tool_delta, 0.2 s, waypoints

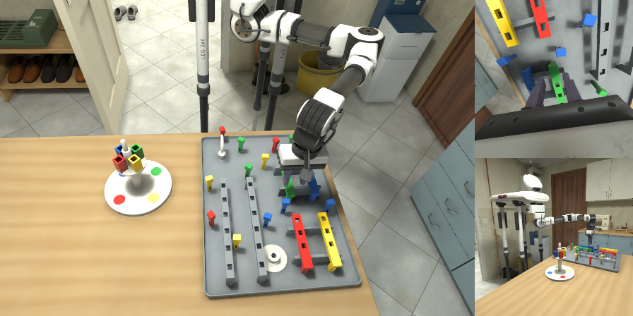R 187 654 462, 0 100 -1, -100 0 -10, 35. Base. Camera 761, 4 78 63, 100 -5 0

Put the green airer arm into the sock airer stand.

R500500518 B500500500
